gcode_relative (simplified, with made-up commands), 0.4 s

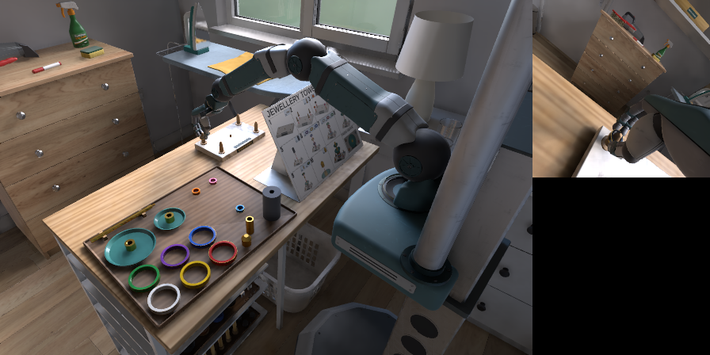R 809 52 883, 3 3 -100, 100 1 3, 18, tips 15 30 124, 24 63 126, 7 64 125. Base. Camera -139 668 1534, 56 -56 -61, -71 -71 0

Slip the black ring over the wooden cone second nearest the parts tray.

G91 G1 X-0.3 Y0.2 Z-17.7 A0.0 B0.0 C0.0 S3.9
